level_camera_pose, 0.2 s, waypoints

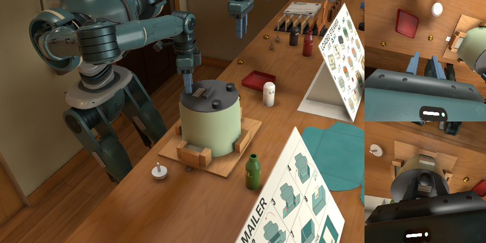R -35 569 952, 0 100 0, 7 0 100, 38. L 164 505 1183, -1 100 1, -50 1 -86, 30. Base. Camera 761, -6 60 80, 100 10 0
R491642488500600500507500600038 L541626546499600501450501414030 B500500500

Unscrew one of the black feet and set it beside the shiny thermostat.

R491642488500600500557500582038
